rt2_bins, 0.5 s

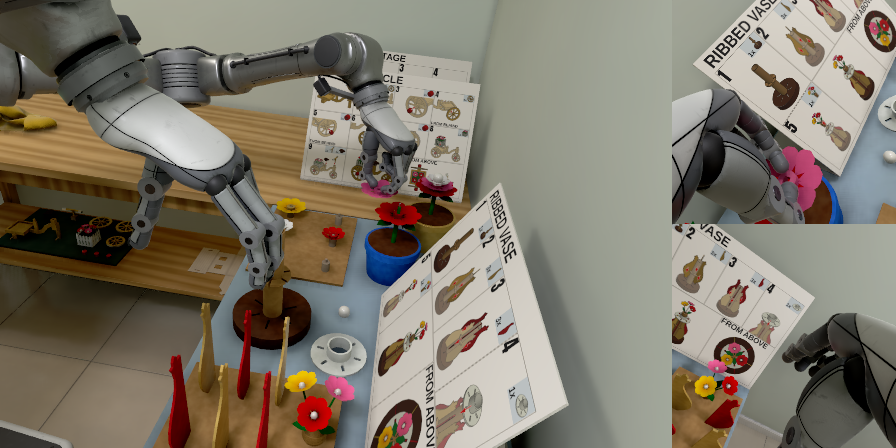R 627 17 329, 0 0 -100, 100 0 0, 104, tips 9 -10 133, 25 112 135, 7 113 135, -11 113 131. L 734 467 188, -2 -8 -100, -86 51 -2, 3, tips 17 -37 123, 18 -65 124, 7 -48 69, -11 -46 62. Camera 809 -321 594, -15 84 -53, 97 24 9

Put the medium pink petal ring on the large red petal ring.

0 128 128 128 128 128 128 0 128 128 128 128 128 128 128 128 128 128 128 128 147 135 128 128 128 113 255 128 128 128 128 128 128 128 127 128 128 127 127
